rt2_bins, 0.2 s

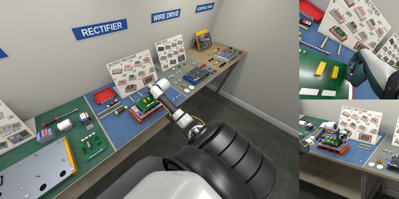R 508 -444 83, 8 -2 -100, 97 -22 8, 1, tips 18 34 106, 19 57 108, 7 43 71, -10 40 63, -21 39 57. Base. Head -39 48. Camera 52 -55 698, 52 -42 -75, -63 -77 0

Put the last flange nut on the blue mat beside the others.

0 128 128 128 128 128 144 255 127 129 128 128 127 128 128 128 127 128 128 126 128 129 127 128 128 128 128 128
